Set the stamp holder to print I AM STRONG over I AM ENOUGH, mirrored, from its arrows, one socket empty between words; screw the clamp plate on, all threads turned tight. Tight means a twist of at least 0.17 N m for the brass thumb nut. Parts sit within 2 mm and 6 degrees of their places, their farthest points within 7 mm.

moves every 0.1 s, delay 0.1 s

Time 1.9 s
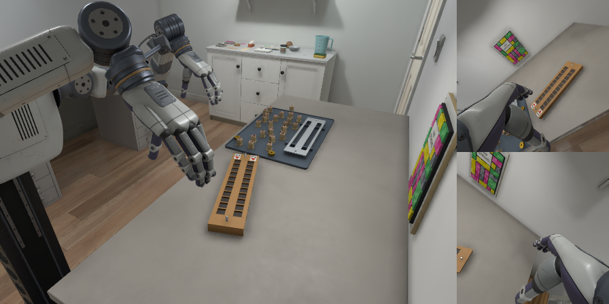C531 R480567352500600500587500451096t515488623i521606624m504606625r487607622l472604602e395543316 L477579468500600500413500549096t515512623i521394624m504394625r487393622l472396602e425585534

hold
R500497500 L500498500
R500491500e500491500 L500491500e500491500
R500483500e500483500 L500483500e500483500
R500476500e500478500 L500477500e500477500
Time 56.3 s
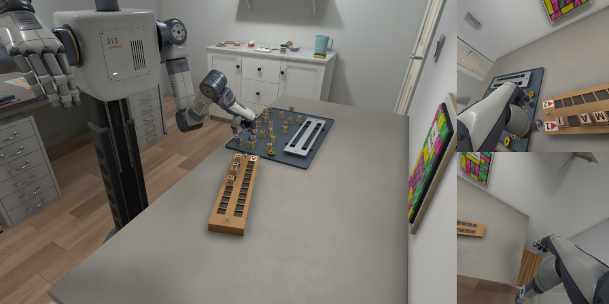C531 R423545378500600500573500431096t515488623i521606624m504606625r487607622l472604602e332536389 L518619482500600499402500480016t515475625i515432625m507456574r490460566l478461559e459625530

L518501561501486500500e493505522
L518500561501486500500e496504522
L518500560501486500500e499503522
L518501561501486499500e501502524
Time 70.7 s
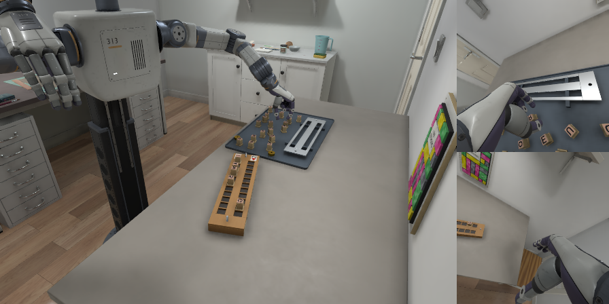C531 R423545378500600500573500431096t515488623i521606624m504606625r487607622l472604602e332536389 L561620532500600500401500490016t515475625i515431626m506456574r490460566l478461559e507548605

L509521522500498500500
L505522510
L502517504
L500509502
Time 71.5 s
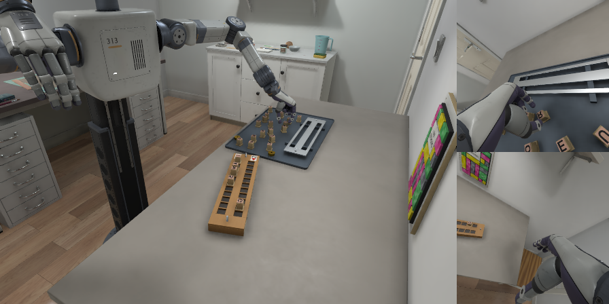C531 R423545378500600500573500431096t515488623i521606624m504606625r487607622l472604602e332536389 L564630540500600500401500487016t515475625i515431626m506456574r490460566l478461559e507547606

hold
L500505500
L499511499500499500500
L499515499
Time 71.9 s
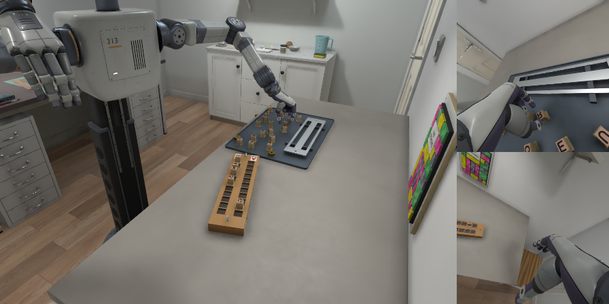C531 R423545378500600500573500431096t515488623i521606624m504606625r487607622l472604602e332536389 L564632540500600500401500487016t515475625i515431626m506456574r490460566l478461559e507550606

L500515500
L501512500
L500509500
L500505500
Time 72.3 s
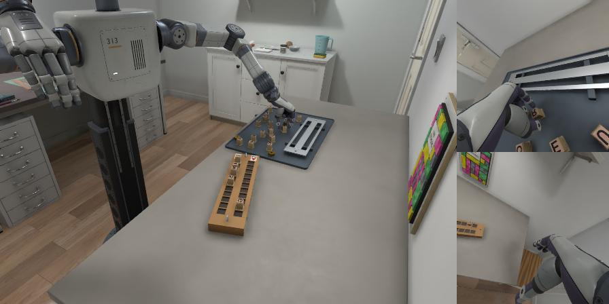C531 R423545378500600500573500431096t515488623i521606624m504606625r487607622l472604602e332536389 L564637540500600500401500487016t515475625i515431626m506456574r490460566l478461559e506556606

hold
hold
Lt500494500i500507500
hold
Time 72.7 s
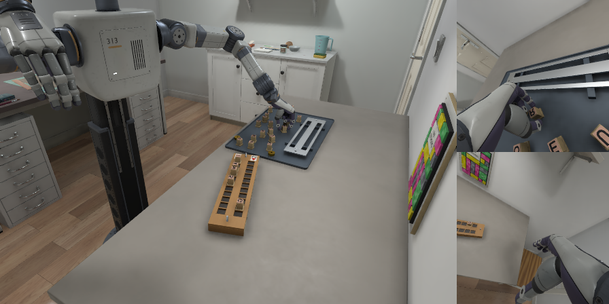C531 R423545378500600500573500431096t515488623i521606624m504606625r487607622l472604602e332536389 L564638540500600500401500487014t515473625i515433626m506456574r490460566l478461559e506556605

Lt500495500i501507500
Lt500495500i501507500
Lt499497500i500503500
Lt500494498i501508497m500500499r500500499
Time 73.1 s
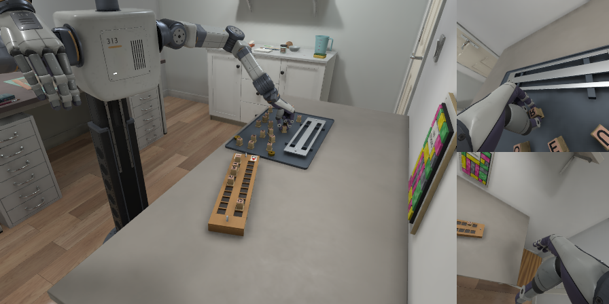C531 R423545378500600500573500431096t515488623i521606624m504606625r487607622l472604602e332536389 L564638540500600500401500487007t515469625i515439627m506456575r490460566l478461559e506556605

Lt501487496i502514495m500500497r500500497l501499498
Lt502482493i503518493
L500499500i503516494m500500497r500500497l501500497
L500494500t502482494i503518494m500500497r500500497l500500498
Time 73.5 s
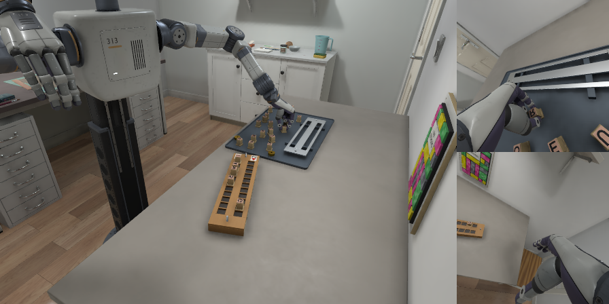C531 R423545378500600500573500431096t515488623i521606624m504606625r487607622l472604602e332536389 L564638540500600500401500487005t515468624i516440626m506456572r490460563l479460557e506556606

L500488500m500500497r500500497l500500498
L500483500m500500497r500500497l500500498
L500481500
L500487500i503518493m500500497r500499497l500499498
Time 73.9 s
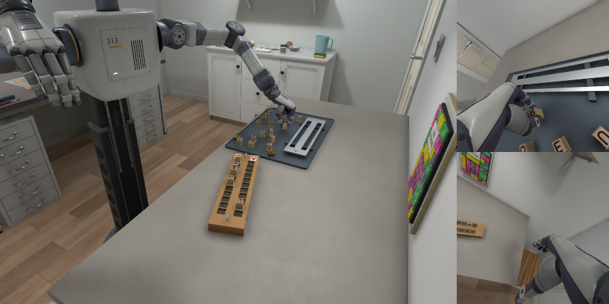C531 R423545378500600500573500431096t515488623i521606624m504606625r487607622l472604602e332536389 L564632540500600500401500487005t515468624i516440626m507456568r490460560l479460554e507549606

L500494500
Lm500500497r500499498l500499498
hold
Lm500500497r500499499l500499498
hold
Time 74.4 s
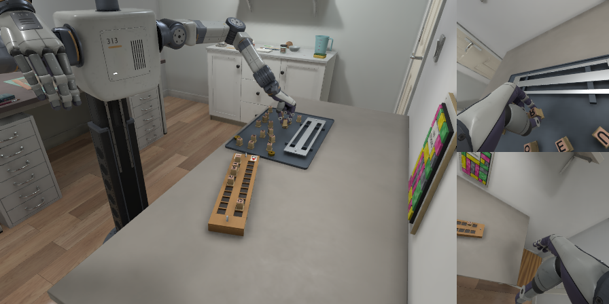C531 R423545378500600500573500431096t515488623i521606624m504606625r487607622l472604602e332536389 L564630540500600500401500487005t515468624i516441626m507456564r490459557l478459552e507547606

hold
L499490499m500499499r499499499
L498479497
L494473488500501500500
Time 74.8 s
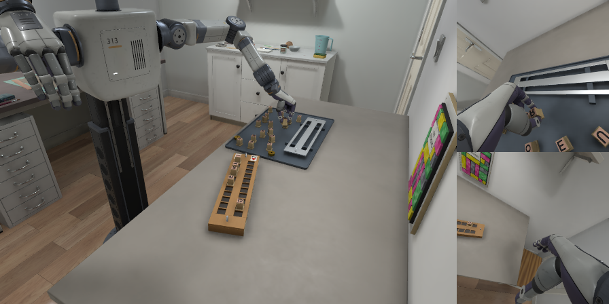C531 R423545378500600500573500431096t515488623i521606624m504606625r487607622l472604602e332536389 L564626539500600500401500487005t515468624i516441626m507455562r490458556l478458551e507543606

L488474477500502500500
L480482463500503500500e501547493
L475492452500503500500e503574481
L472498444500504500500
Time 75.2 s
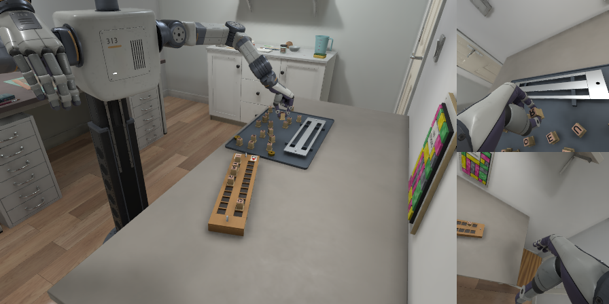C531 R423545378500600500573500431096t515488623i521606624m504606625r487607622l472604602e332536389 L556618525500600500400500490006t515468624i516441626m507455562r490458556l478458551e508560603

L471500443500505500500
L470500442500505500500
L470500442500504500500
L470500442500504500500
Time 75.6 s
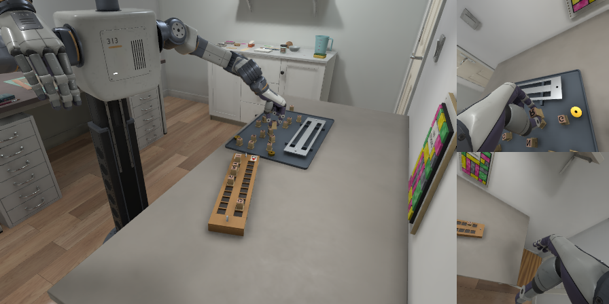C531 R423545378500600500573500431096t515488623i521606624m504606625r487607622l472604602e332536389 L544618500500600500400500497006t515468624i516441626m507455562r490458556l478458551e511585582

L470501443500504500500e505528441
L470501444500505500500e503521441
L470500444500505500500e500518440
L470500444500504501500e497514440
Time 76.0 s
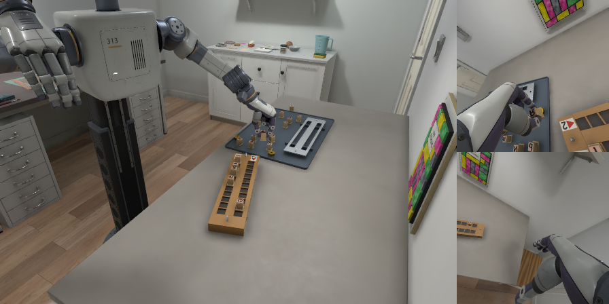C531 R423545378500600500573500431096t515488623i521606624m504606625r487607622l472604602e332536389 L531618476500600500400500503006t515468624i516441626m507455562r490458556l478458551e512595556

L470500443500504501500e494510441
L471500444500505500500e491506443
L471500443499505500500e488503444
L470500444499504500500e485500445
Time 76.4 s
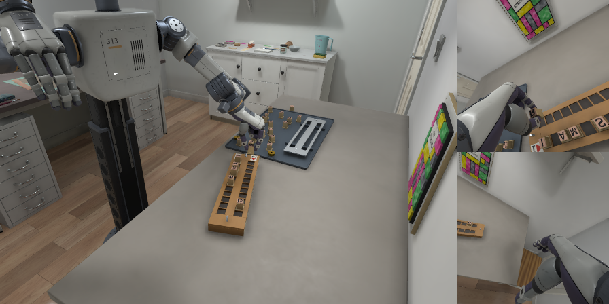C531 R423545378500600500573500431096t515488623i521606624m504606625r487607622l472604602e332536389 L518618452500600500401500510006t515468624i516441626m507455562r490458556l478458551e508598531

L470501445500504500500t503482494r500499500e483497447
L471503446500504500500e481495451
L473505449499504500500e480494456
L479513460499503500500
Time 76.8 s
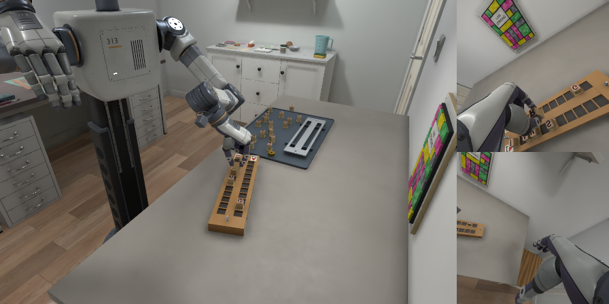C531 R423545378500600500573500431096t515488623i521606624m504606625r487607622l472604602e332536389 L505619429500600500401500516006t516468624i516441626m507455562r490457556l478458551e500596510

L487520474500502500500
L493525487
L498524496499501500500
L500518500
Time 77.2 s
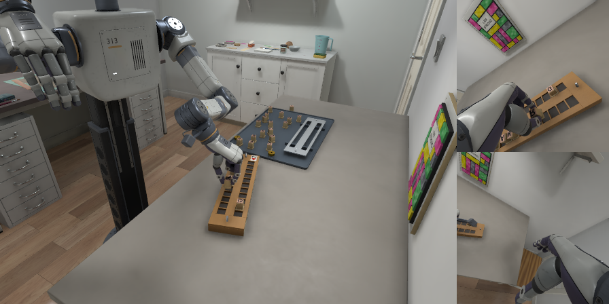C531 R423545378500600500573500431096t515488623i521606624m504606625r487607622l472604602e332536389 L501628421500600501402500518006t516468624i516441626m507455562r490457556l478458551e495598505

L501510500
L500505500
hold
hold
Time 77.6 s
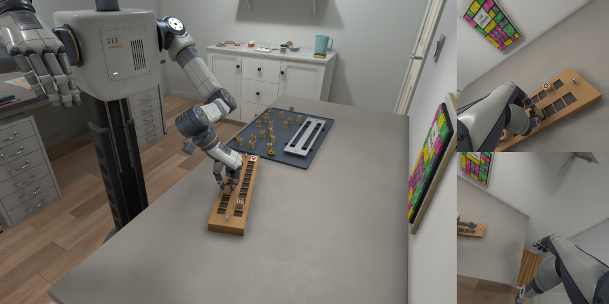C531 R423545378500600500573500431096t515488623i521606624m504606625r487607622l472604602e332536389 L501631421500600500402500518006t516468624i516441626m507455562r490457556l478458551e494599506

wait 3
L499500499500502500500
L499502499
L500503500
L500504500
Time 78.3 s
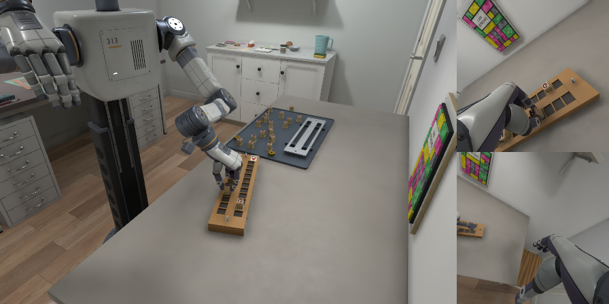C531 R423545378500600500573500431096t515488623i521606624m504606625r487607622l472604602e332536389 L501632421500600500402500520006t516468624i516441626m507455562r490457556l478458551e494599506

L500505500
L500505500
hold
hold
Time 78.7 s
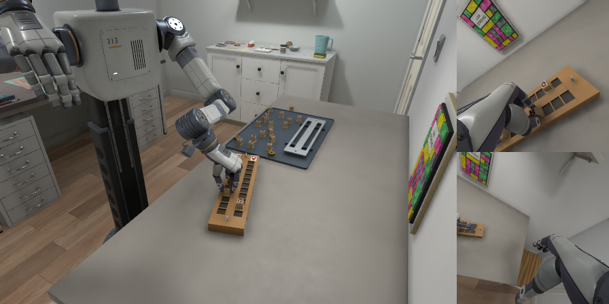C531 R423545378500600500573500431096t515488623i521606624m504606625r487607622l472604602e332536389 L501634421500600500402500520006t516468624i516441626m507455562r490457556l478458551e494600507

Lt502484495i503516494
Lt501493498i501507498
Lt500501500i500499500
Lt500503500i500498500
Lt500504500i499496500
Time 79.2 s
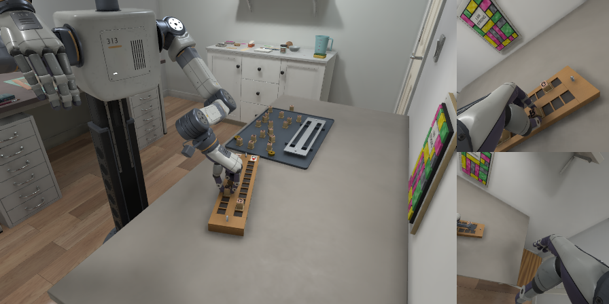C531 R423545378500600500573500431096t515488623i521606624m504606625r487607622l472604602e332536389 L501634421500600500402500520008t516470624i516439626m507455562r490457556l478458551e494600507

Lt500507500i499491500m500500502r500501502l500501501
Lt499505500i499493499m500501507r500502506l501502505
Lt499501500m500501505r500501504l500501504
Lm500501506r500503504l500501503
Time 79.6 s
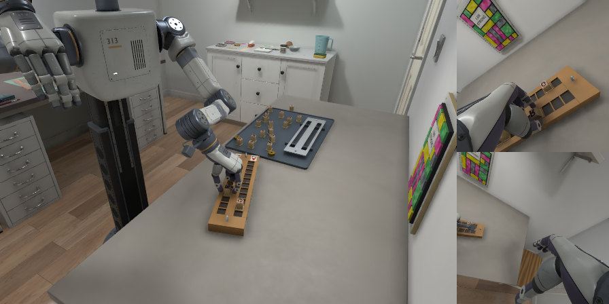C531 R423545378500600500573500431096t515488623i521606624m504606625r487607622l472604602e332536389 L501634421500600500402500520018t515476624i515432625m507456567r490459560l478460554e494600507

L500492500t500499500m499499504r500502504l500500502
L500482501i500501500
L502473507500498500500m500500502l501500502
L505470515500494500500m500500502r500499502e511492502
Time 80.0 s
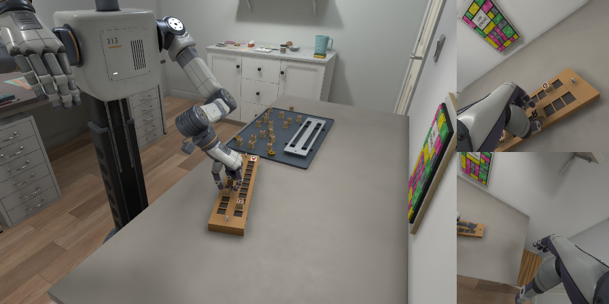C531 R423545378500600500573500431096t515488623i521606624m504606625r487607622l472604602e332536389 L501629421500600500402500520017t515475624i515431625m506455571r490461564l478460557e495598506

L508477522500491500500l500500502
L511486526500490500500m500500502l500500502e518490512
L511494528500489500500e538469516
L512496530500488500500e548452517
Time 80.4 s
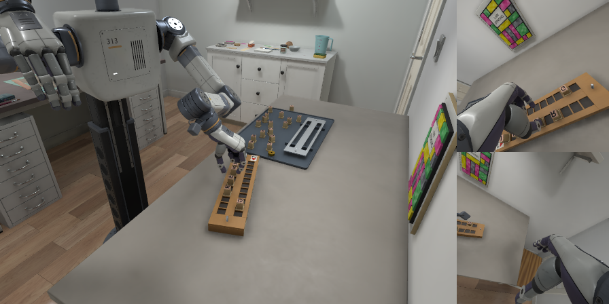C531 R423545378500600500573500431096t515488623i521606624m504606625r487607622l472604602e332536389 L505620431500600499400500507016t515475624i515431625m506456573r490460566l478460559e505592511

L517499542501484500500m500501501e546447523
L521500554501479501500l501501500e541447531
L523500562501476501500e534453537
L523500562501475501500e525463538
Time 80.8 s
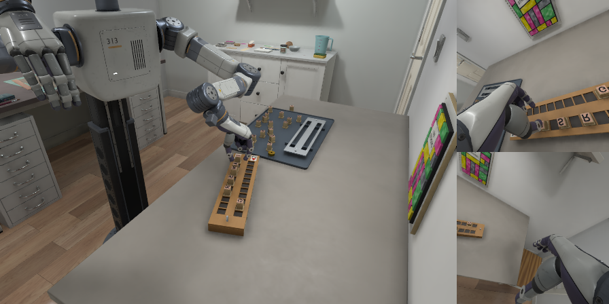C531 R423545378500600500573500431096t515488623i521606624m504606625r487607622l472604602e332536389 L512619450501600499402501481016t515475624i515432625m506457574r490460566l479461559e522571523

L524500562501475501500e520468542
L524500561501476501500e516466543
L523500561501476501500e512464542
L523500562500475500500e508464543
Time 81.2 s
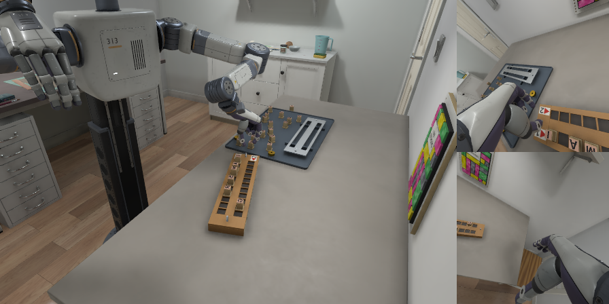C531 R423545378500600500573500431096t515488623i521606624m504606625r487607622l472604602e332536389 L522619476500600500415500448016t515475624i515432625m506457574r490460566l479461559e529556541

L523500562500475500500e503475547
L523500562501476501500e498487551
L523501561501476501500
L523500560500476500500
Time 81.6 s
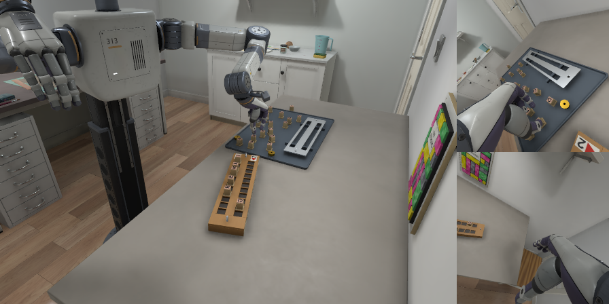C531 R423545378500600500573500431096t515488623i521606624m504606625r487607622l472604602e332536389 L532619503500600500439500421016t515475624i515432625m506457574r490460566l479461559e529549563

L522500560500476500500
L522500560501476500500
L523500561501476500500
L523501560501477500500
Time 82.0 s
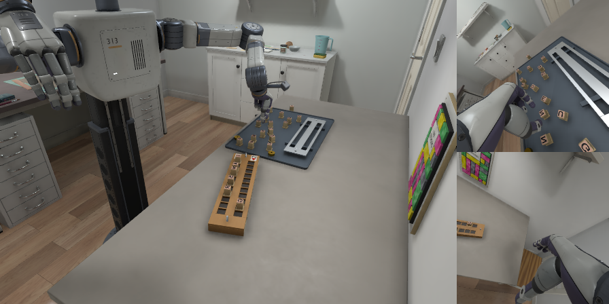C531 R423545378500600500573500431096t515488623i521606624m504606625r487607622l472604602e332536389 L542619528500600500471500404016t515475624i515432625m506457574r490460566l479461559e522548584

L520506553500479500500
L517513545500482500500
L512519530500488500500
L506523516501494500500e500499501
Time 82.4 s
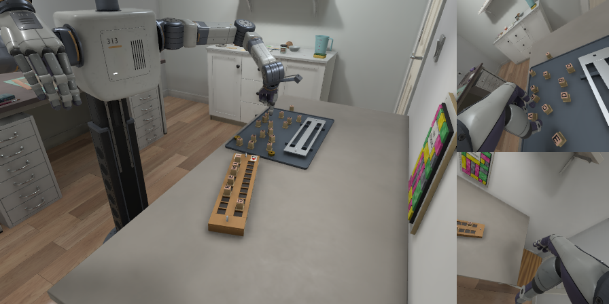C531 R423545378500600500573500431096t515488623i521606624m504606625r487607622l472604602e332536389 L550623550500600500499500400016t515475624i515432625m506457574r490460566l479461559e517548594

L502520506
L501511500
L500505500
hold
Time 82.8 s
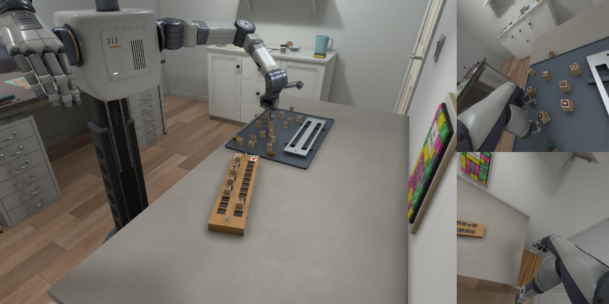C531 R423545378500600500573500431096t515488623i521606624m504606625r487607622l472604602e332536389 L551630552500600500502500400016t515475624i515432625m506457574r490460566l479461559e517548592

hold
L500500500
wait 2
L499505499
L499511499
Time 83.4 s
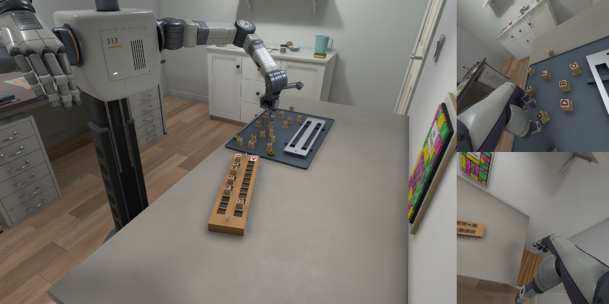C531 R423545378500600500573500431096t515488623i521606624m504606625r487607622l472604602e332536389 L551630552500600500502500400016t515475624i515432625m506457574r490460566l479461559e518548592

L500514499
L500515499
L500513500
L500509501
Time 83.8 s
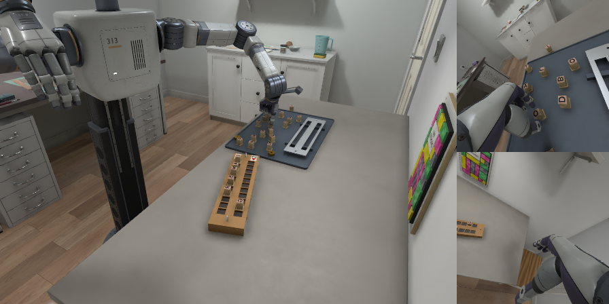C531 R423545378500600500573500431096t515488623i521606624m504606625r487607622l472604602e332536389 L551636552500600500502500400016t515475624i515432625m506457574r490460566l479461559e519550590

L500505500
hold
hold
Lt500495500i500504500
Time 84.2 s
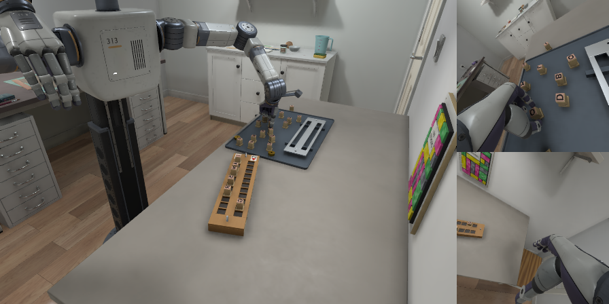C531 R423545378500600500573500431096t515488623i521606624m504606625r487607622l472604602e332536389 L551638552500600500502500400016t515475624i515432625m506457574r490460566l479461559e519550589

hold
Lt500495500i500504500
Lt500496500i500504500
Lt500496500i501504500
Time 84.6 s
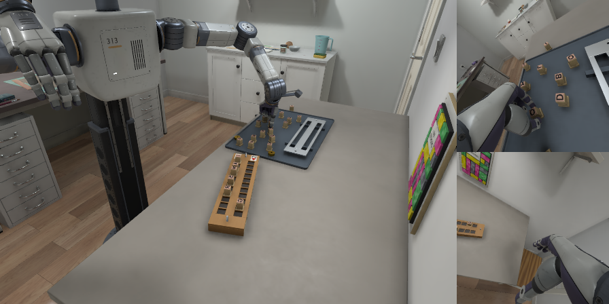C531 R423545378500600500573500431096t515488623i521606624m504606625r487607622l472604602e332536389 L551638552500600500502500400008t515469624i515436625m506457574r490460566l479461559e519550589

Lt500496500i501504500
Lt500498499i500502499
Lt501491497i501509497m500500498r500500498l500499499
Lt501485495i502514495m500500497r500500497l501500497
